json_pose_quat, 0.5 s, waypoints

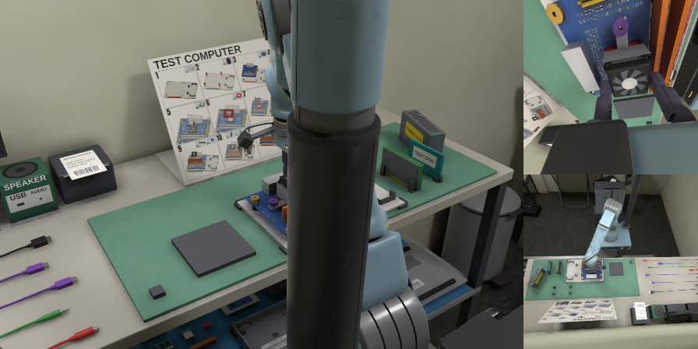R 480 -178 101, 0 1 -100, -100 5 0, 49. Base. Camera -262 363 625, 73 -47 -50, -55 -84 -2
{"arm": {"position": [0.480, -0.178, 0.101], "rotation": [0.003, -0.691, 0.723, 0.002], "gripper": 0.049}, "base": [0.000, 0.000, 0.000]}

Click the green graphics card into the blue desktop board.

{"arm": {"position": [0.482, -0.178, 0.101], "rotation": [-0.001, -0.691, 0.723, 0.003], "gripper": 0.064}}
